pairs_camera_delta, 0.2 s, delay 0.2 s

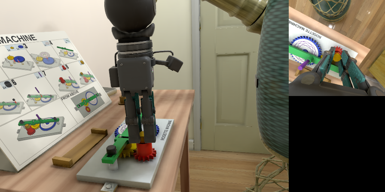R -3 68 447, 8 96 28, -10 29 -95, 22. Camera 268, -8 -95 -29

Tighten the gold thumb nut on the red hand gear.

position x=+0 y=+0 z=+0 rotation rx=+0.3 ry=+3.0 rz=+1.0 grip=-8
